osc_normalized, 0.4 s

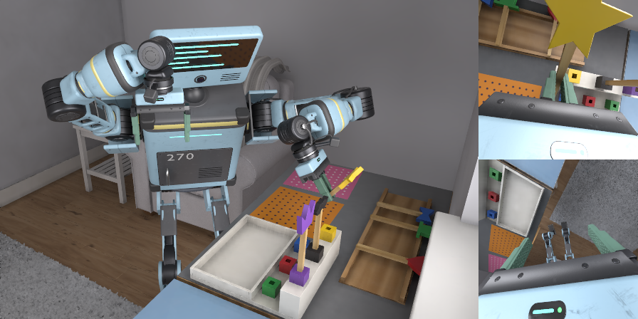R 476 -107 373, 0 0 -100, 0 -100 0, 110. L 512 336 185, 36 43 -83, 76 -64 -1, 11. Base. Camera 1472 -105 774, -89 17 -42, 18 98 1

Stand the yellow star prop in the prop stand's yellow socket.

[0.000, 0.000, 0.000, 0.000, 0.000, 0.000, -1.00, 0.103, -0.114, 0.067, 0.344, -0.300, -0.012, 1.00, 0.000, 0.000, 0.000]
